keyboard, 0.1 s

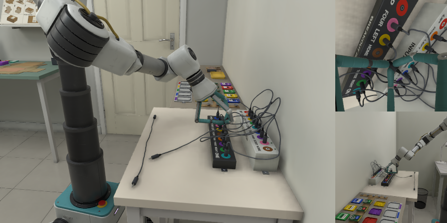R 220 369 758, 58 81 -7, 81 -58 -8, 9, tips 0 -11 165, 10 5 166, -9 4 166. Base. Camera 426, 0 38 93, 100 0 0

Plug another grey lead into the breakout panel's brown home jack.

> x9
